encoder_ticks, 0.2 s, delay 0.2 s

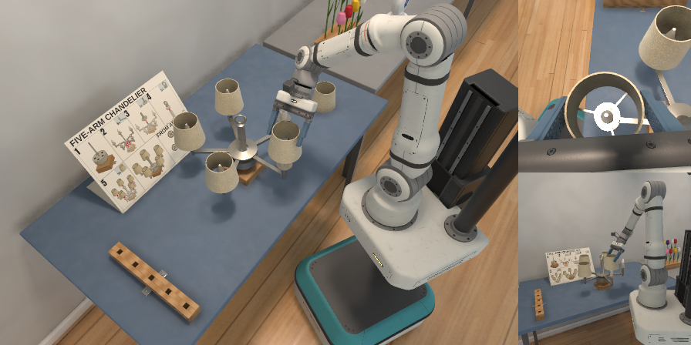R joints 73 3 129 41 67 50, 281 -262 298, 53 35 -77, 56 -83 0, 85. Torso joints 464. Base. Camera 676 426 1157, -25 -56 -79, -90 43 -2
2879,2081,3520,2514,2816,2614,85,464,0,0,2048

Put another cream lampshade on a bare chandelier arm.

2877,2116,3541,2525,2774,2583,81,464,0,0,2048
